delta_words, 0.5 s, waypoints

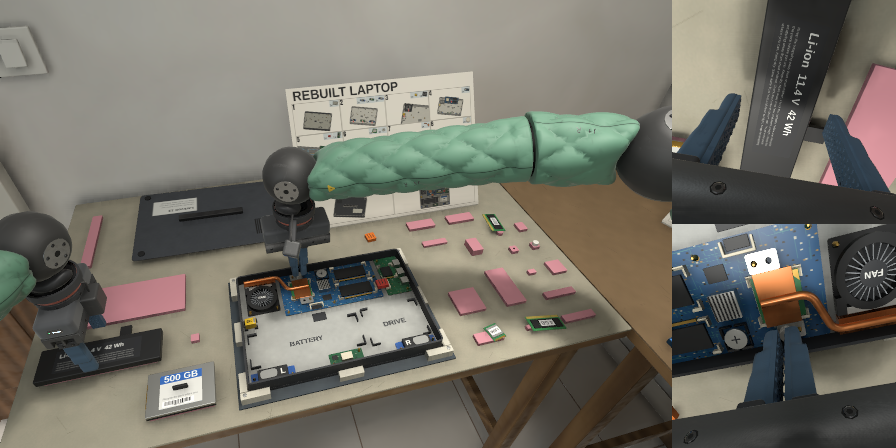R -64 587 538, 1 100 0, -97 1 -25, 4. L -374 581 375, 0 100 0, -25 0 97, 69. Camera 635, 1 66 75, 100 -1 0

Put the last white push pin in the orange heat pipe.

R right 90 up 20 away 20 tipaway 0 open 19 L right 0 tipaway 0
